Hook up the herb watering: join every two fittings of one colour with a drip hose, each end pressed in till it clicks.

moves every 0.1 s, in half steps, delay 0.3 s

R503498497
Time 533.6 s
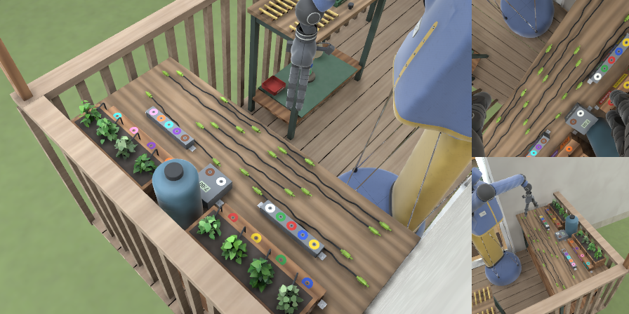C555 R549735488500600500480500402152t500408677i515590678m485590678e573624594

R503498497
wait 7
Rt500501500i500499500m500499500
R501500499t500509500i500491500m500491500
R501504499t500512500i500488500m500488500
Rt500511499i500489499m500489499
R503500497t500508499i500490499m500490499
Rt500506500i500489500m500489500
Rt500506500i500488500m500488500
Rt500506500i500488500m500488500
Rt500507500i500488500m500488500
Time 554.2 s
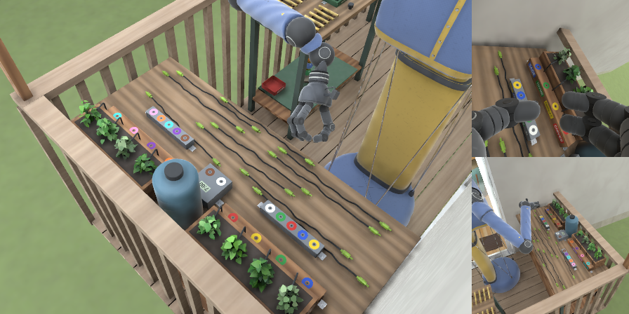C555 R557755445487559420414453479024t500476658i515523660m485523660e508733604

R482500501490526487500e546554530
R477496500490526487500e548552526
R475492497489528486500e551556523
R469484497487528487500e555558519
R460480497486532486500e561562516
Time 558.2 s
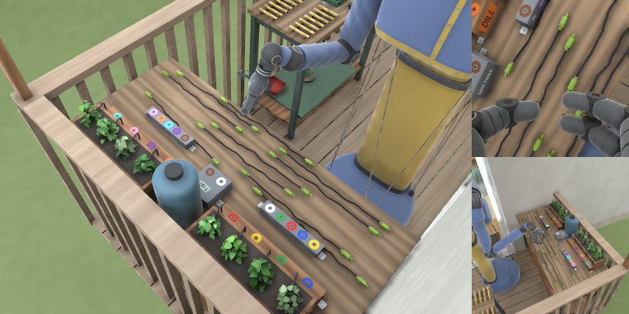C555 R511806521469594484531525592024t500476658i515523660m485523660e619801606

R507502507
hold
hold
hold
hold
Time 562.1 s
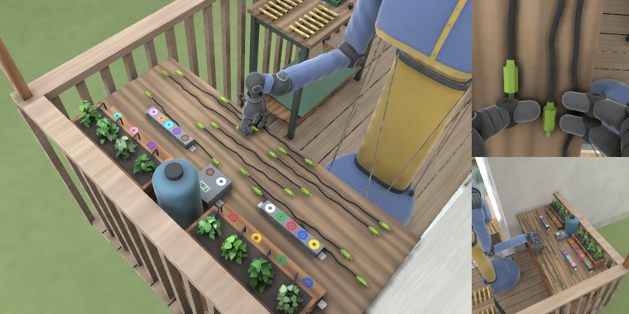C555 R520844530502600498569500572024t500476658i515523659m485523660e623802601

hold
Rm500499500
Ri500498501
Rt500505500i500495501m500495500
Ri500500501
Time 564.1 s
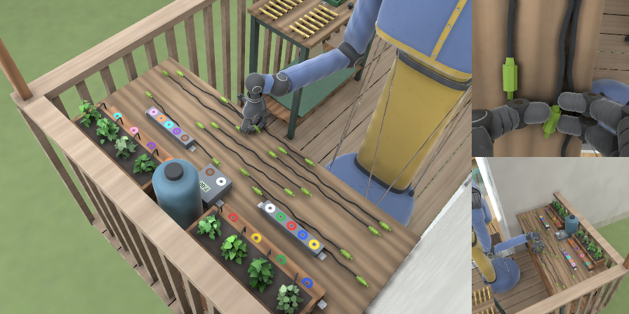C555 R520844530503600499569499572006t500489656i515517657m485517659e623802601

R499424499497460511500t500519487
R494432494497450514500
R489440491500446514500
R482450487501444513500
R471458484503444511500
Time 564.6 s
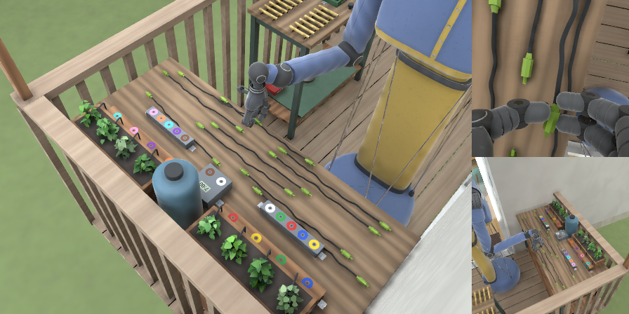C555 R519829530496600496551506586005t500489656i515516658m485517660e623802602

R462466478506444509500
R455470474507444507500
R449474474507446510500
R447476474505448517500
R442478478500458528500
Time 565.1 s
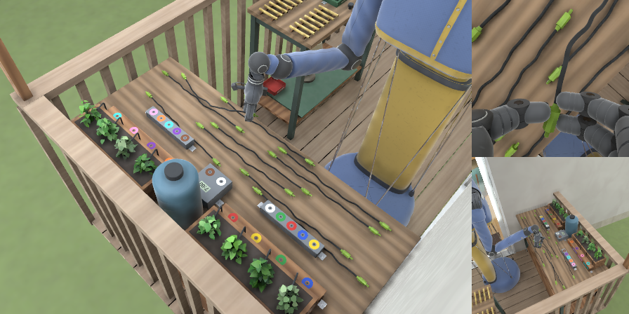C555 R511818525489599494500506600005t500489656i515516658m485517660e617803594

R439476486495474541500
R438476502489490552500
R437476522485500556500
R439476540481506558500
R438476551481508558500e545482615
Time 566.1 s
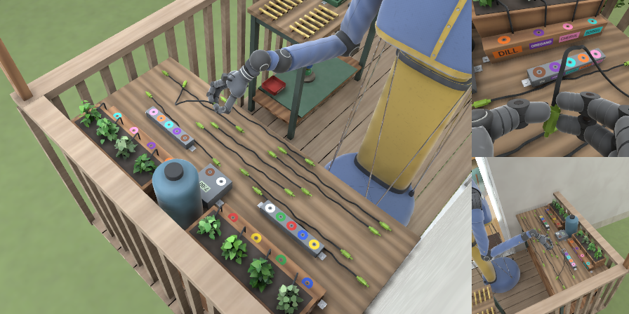C555 R477807530430569480469496595005t500489657i515516658m485517660e622799618

R433486557479506559500e508492520
R423494544482506551500e480502494
R405502526487506538500
R390510504491506525500
R384514487
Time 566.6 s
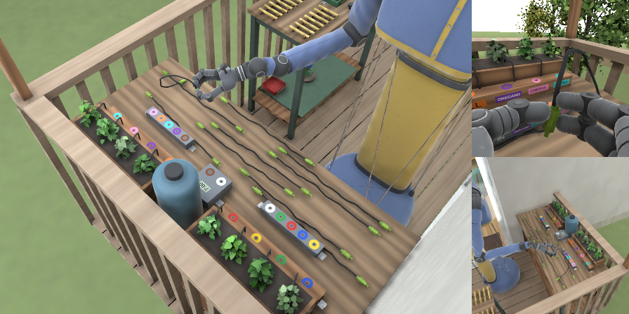C555 R456802547404517478477500597005t500489657i515516658m485517660e629796627

R386518477499504504500e393502448
R384516476
R387516479
R386516477
R384518476
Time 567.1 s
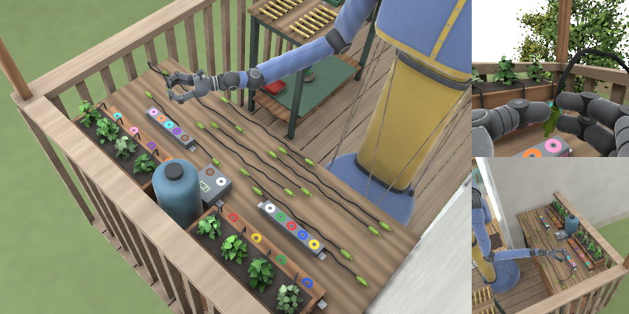C555 R425807545402501481481501598005t500489657i515515658m485517660e603798613

R386518474500498497500e383470449
R391516477500496497500e386462455
R403514480500496497500e396460456
R424510485
R451504492500498497500
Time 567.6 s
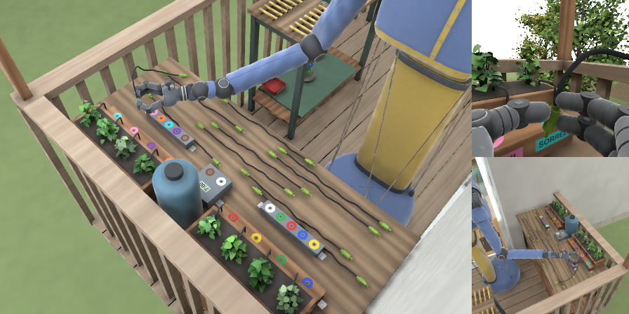C555 R393813538402500480480501598005t500489657i515515658m485517660e575792599

R476500495
R493498498
hold
R503494500
Ri500486493m500478489
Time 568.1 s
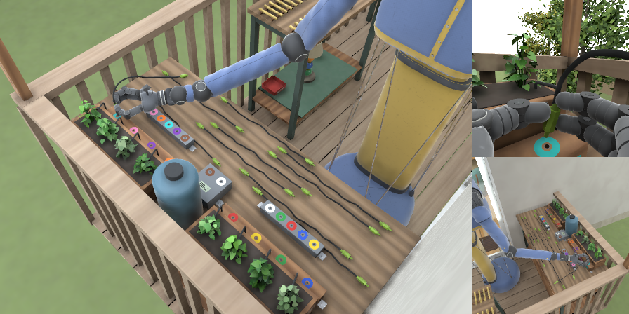C555 R378816534403501478478502597005t500489657i515515657m485517660e563787593

Rt500519487i500487493m500479489
Rt500516490i500490495m500482491
Rt500514491i500491496m500483492
hold
hold
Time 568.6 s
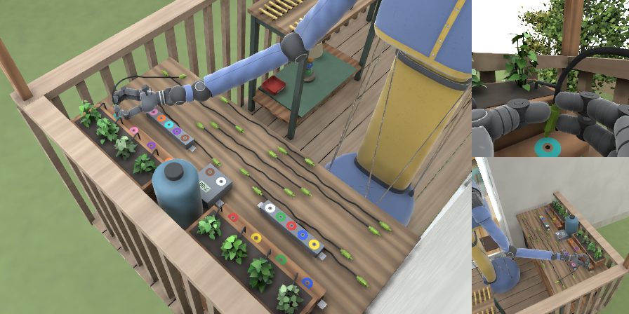C555 R378816534403502478478502597005t500489657i515515658m485517660e562787593

hold
R503500500507500502500
R503504497514500503500
R504506496520500506500
R504508496523500506500
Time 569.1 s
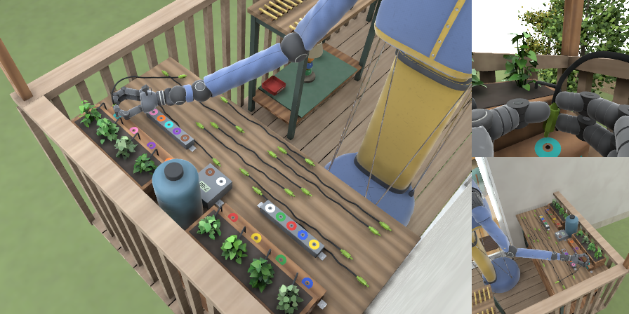C555 R378816534403502478478501597005t500488658i515515658m485517661e562786593

R504508496521500505500
R504506496518500505500
R500504497
R497502497
R496500499
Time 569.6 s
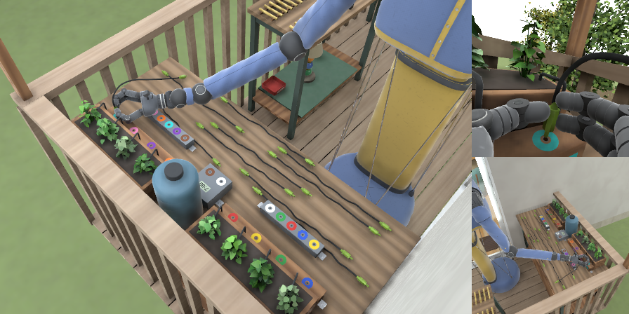C555 R378820533402502478478483596005t500488658i515515658m485517661e560785594

R499502499501500499500
R501502501
R504502501
R504502501t500516490i500489495m500482491
Rt500518488i500487494m500480489
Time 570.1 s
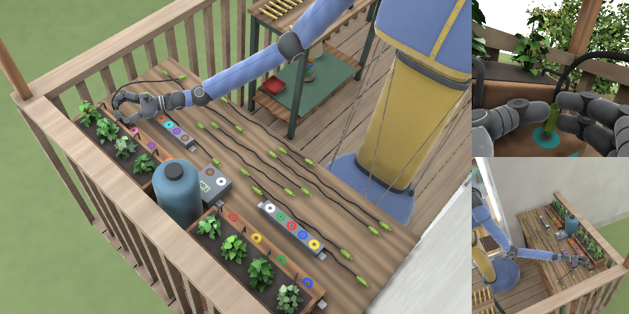C555 R377822533402502478478480595005t500488658i515515658m485517661e559785593

Rt500520485i500486492m500478487
Rt500522485i500485492m500477487
R503500500
R503506500
R504514501
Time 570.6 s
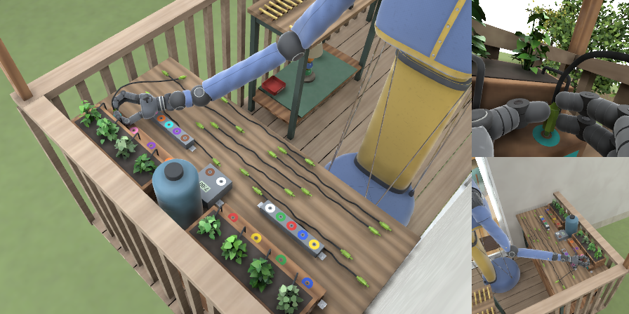C555 R377822533403502478478480595005t500488658i515515658m485517661e559784592

R504518501
R504520501
R504526501
R504530501
hold
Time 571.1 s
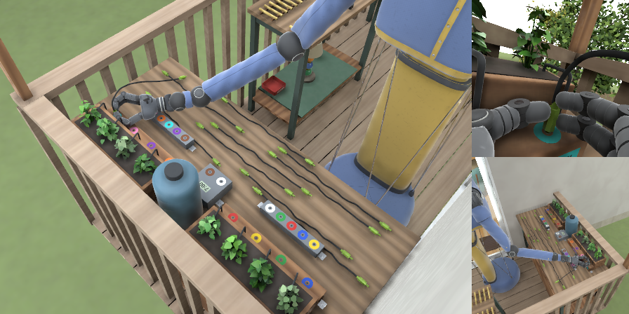C555 R377824533403501478478480595005t500489658i515515658m485517661e558784591

hold
R503512500
R504502501
R504496501
R503492500
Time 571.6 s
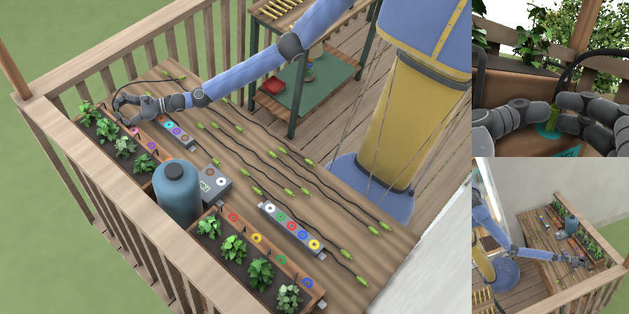C555 R377825533402502478478480596005t500489658i515515658m485517661e558784590

hold
hold
Rt500518486i500486493m500479488
Rt500507493i500494497m500489493
Rt500493499i500504501m500501498
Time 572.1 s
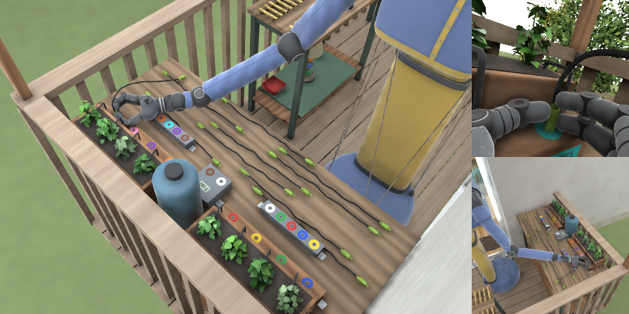C555 R377824533402502478478480595005t500489658i515515658m485517661e559785591

Rt500488501i500507502m500506499
Rt500488502i500508502m500507499
Rt500489502i500508503m500506500
Ri500504501m500502500
Rt500494501i500500501
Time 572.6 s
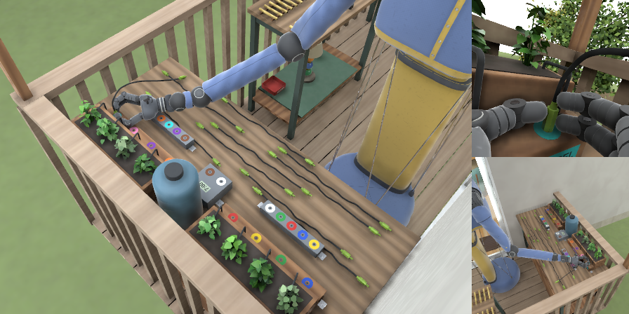C555 R377824533402502478478480595013t500483657i515517658m485518660e559785592

R507494499i500499500m500499500
R517492500e501500507
R538488505501502501500i500499499
R568486512500508503500t500501500
R594484520500512500500t500503500
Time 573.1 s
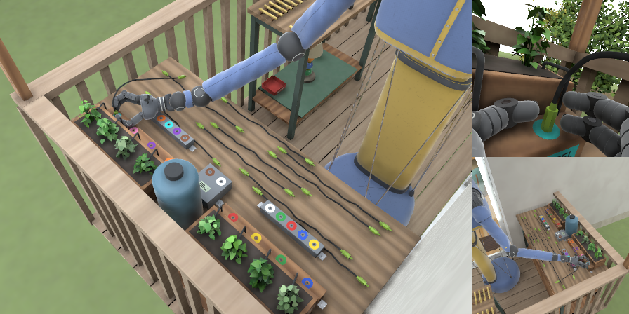C555 R378824533403502477478480595027t500474658i515524661m485523660e559785592

R611482523501514496500t500504499
R618482524503512489500e598534538
R618482524505510482500e594526545
R617480526509508477500t500501500e590518552
R618480524512504472500e584510555
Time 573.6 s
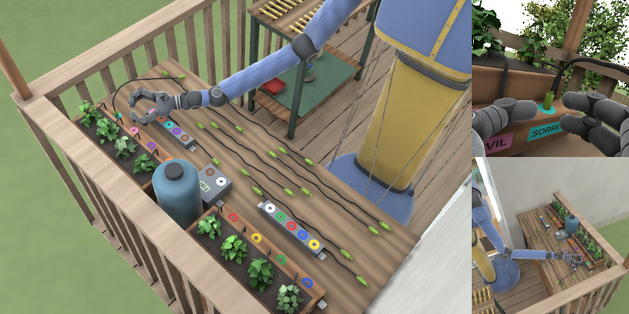C555 R400821537401506485484479597025t500475659i515523660m485522660e583794603

R618480524513500470500e576504560
R618480524515496469500
R617482512516492468500
R616484493522486468500e540490553
R607488466530480468500e513486545
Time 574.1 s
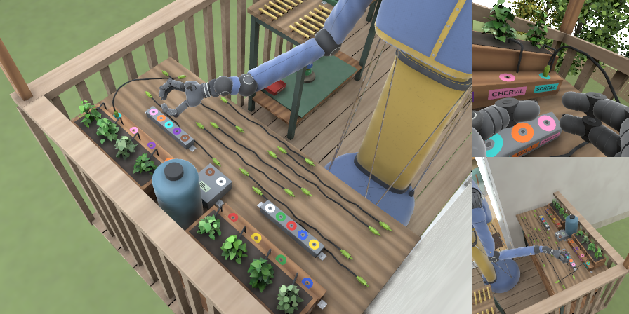C555 R431818545405531491482473595024t500476659i515523660m485522660e606797619

R591492442536474471500e481486529
R575494428539468474500e459488521
R565498426540464478500e447486518
R559496429538462479500e448488509
R558494430536460482500
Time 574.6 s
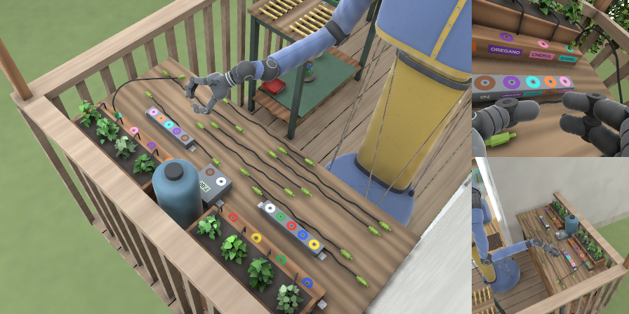C555 R457815539418555487461461583024t500476659i515523660m485522660e610794629

R556494429536456482500
R556494429534456481500
R555492427533454482500
R558494427530454482500
R558496427529454483500
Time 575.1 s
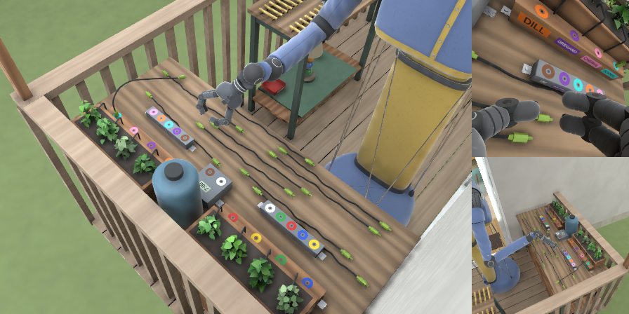C555 R473816521434573484429447547024t500476659i515523660m485522660e596791631

R558498427526452483500
R555498430526452483500
R558498427524452485500
R556496429524452485500
R558498430524454482500
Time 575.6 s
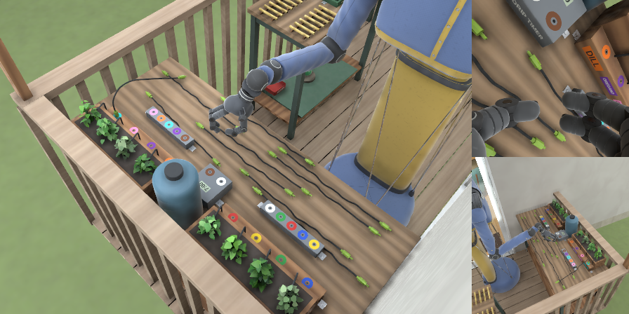C555 R490816500456588481412454492024t500476659i515523660m485522660e610802592

R558504427526454481500
R559512423524454479500
R549532436522462479500
R535556455517472480500
R519562479512484486500
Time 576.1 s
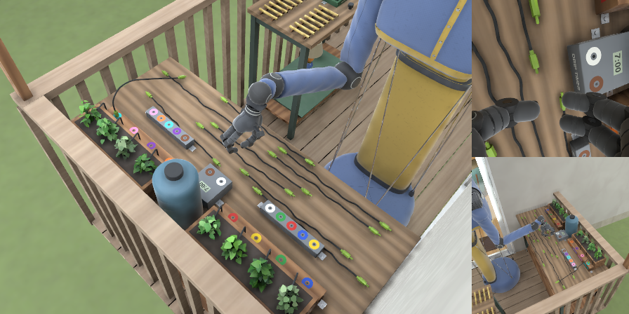C555 R504817482475596486419471449024t500476659i515523660m485522660e615802566

R509544492504494493500
R504524499501498499500
hold
hold
hold
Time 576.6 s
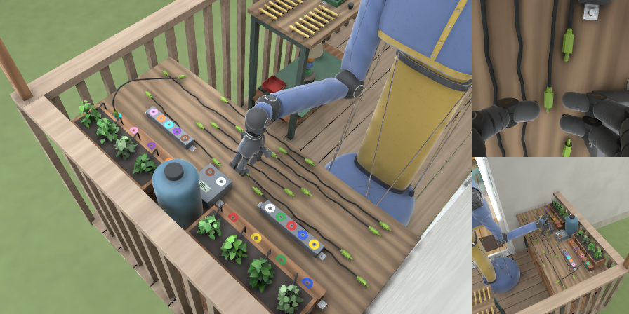C555 R512831472492600495430491429024t500476659i515523660m485522660e613800554

hold
R500510500503500497500
R497524500507500493500
R496534499509498492500
R496536499509498492500
R499530499506498494500
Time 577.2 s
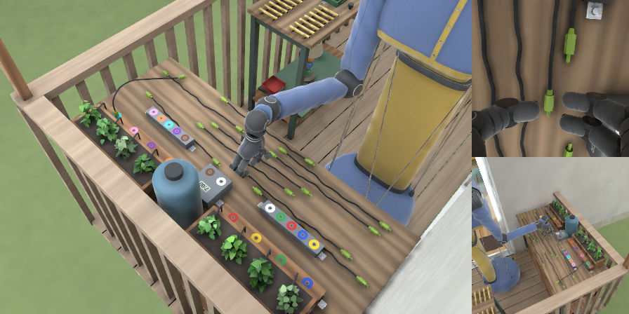C555 R512834472493600497430493429024t500476659i515523660m485522660e612799554

R503518500
R504514501500500500500
R503514500
R503510500
R503506500
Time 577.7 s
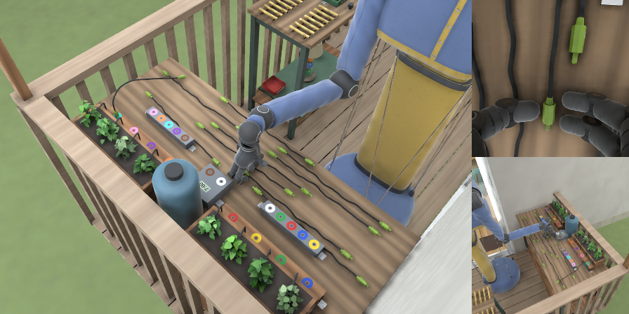C555 R511842472498600502431500428024t500476659i515523660m485522660e609799553

Ri500500501
hold
hold
Rt500505500i500496501m500495500
hold
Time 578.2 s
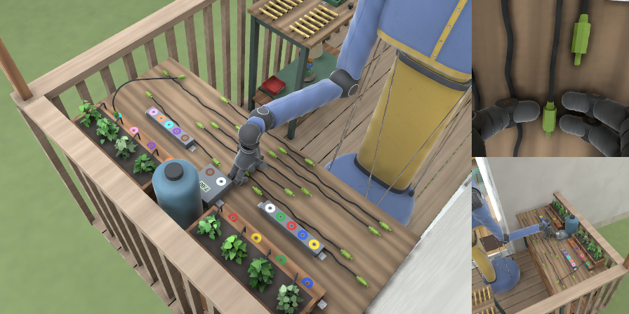C555 R511844471499600502431500428024t500476658i515522659m485522660e608799554

Ri500496501m500495500
Rt500504500i500496501m500495500
Ri500496501m500495500
Rt500503500i500496501m500495500
Rt500498500i500496501m500501500
Ri500496501
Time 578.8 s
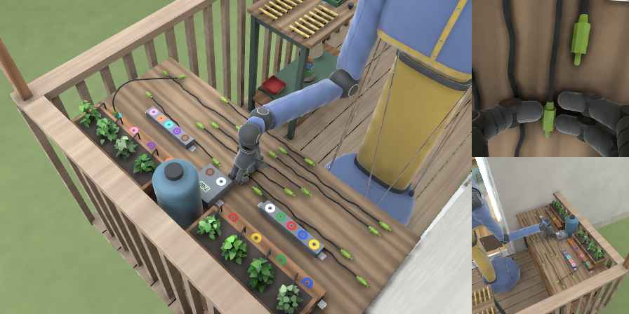C555 R511844471499600502431501428013t500480658i515517659m485515660e608799554

Ri500496501
Ri500496501
Ri500496501
Ri500496501
Ri500496501
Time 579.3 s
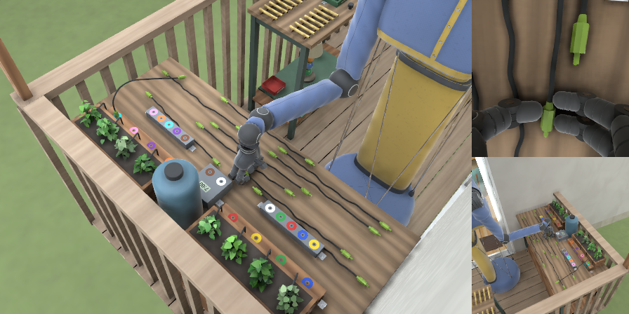C555 R511844471499600502431500428012t500479658i515511659m485516660e608799554

Ri500496501
Ri500496501
Rt500506499i500498499m500497499
Rt500515493i500491495m500489495
Rt500523487i500485490m500483490
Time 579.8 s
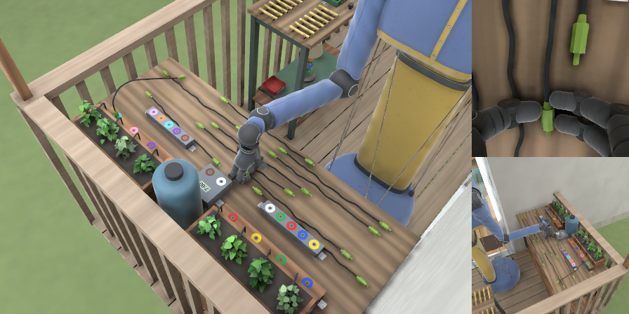C555 R511844471499600502431500428011t500478658i515508659m485516660e608799554

R501496501t500523485i500482489m500481489
R503486500t500522486e500498492
R503466500497502503500t500522487
R504440501494504506500i500481489
R506422506487508515500m500481490
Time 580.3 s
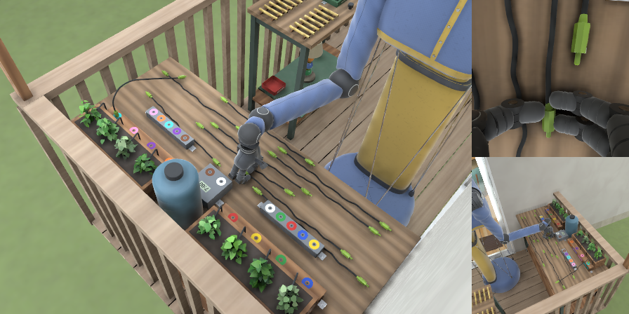C555 R511844472499600502431500428006t500483657i515508659m485514659e609799553

R503410511476516529500
R497416525468524533500
R490434538467532532500
R482452548466536528500
R477466556464538524500
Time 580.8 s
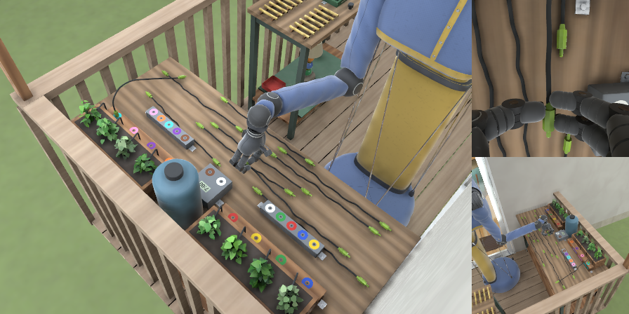C555 R511827473483598489426480436006t500483657i515508660m485514660e614800558

R472474563463540519500
R469478569463540516500
R469480572462540518500e482470665
R471482573460540516500e498466650
R471484576459538515500e525470618
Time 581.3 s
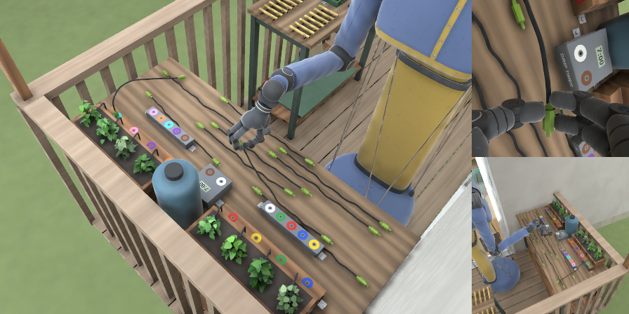C555 R503816489454584471417447480006t500483657i515508660m485514660e611801604

R468486573457536516500e560482576
R468492570456536515500e584492546
R469496572455534513500
R469498572453532512500
R468500573452530513500
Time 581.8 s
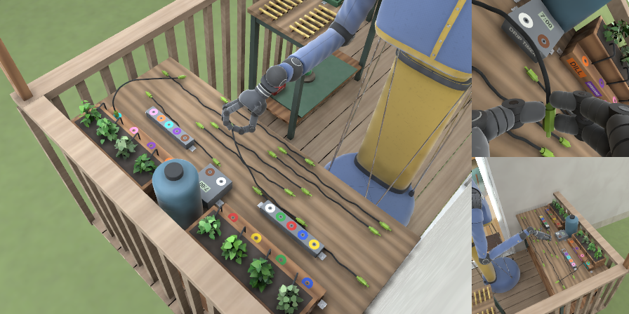C555 R494813507434566463425440526006t500483657i515508660m485514660e617796628

R466500572450528512500
R468500570449526511500e561494508
R468502570449524511500e551494506
R468500570447520512500
R466500574446516513500
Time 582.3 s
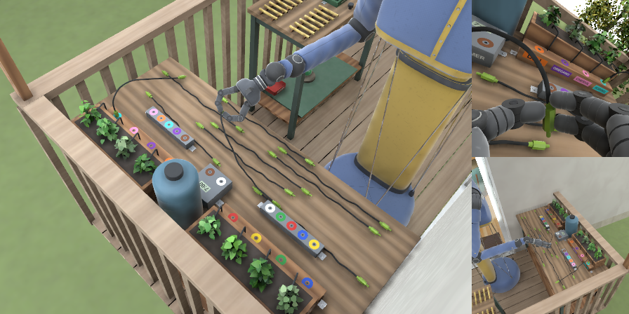C555 R483812528417539460445458572006t500483657i515508660m485514660e641794633

R462502581446514516500
R455500591453510515500
R450500601464508512500
R462492579479504510500
R494480523
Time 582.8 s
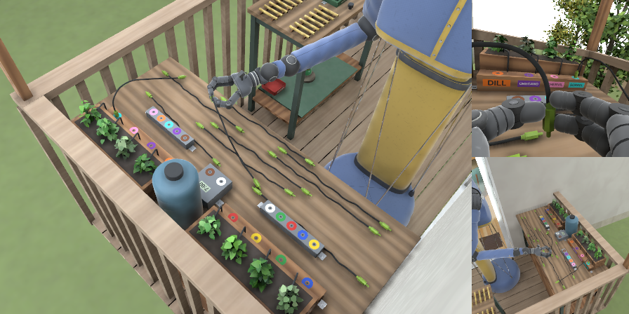C555 R474813547409512460459491591006t500483657i515508660m485514660e648793633

R526472464499500501500e513502490
R549468419500498500500
R559470398500496500500
R562474392500494500500t500519489i500483490m500483491
R548478392500492500500t500516491i500485492m500485492
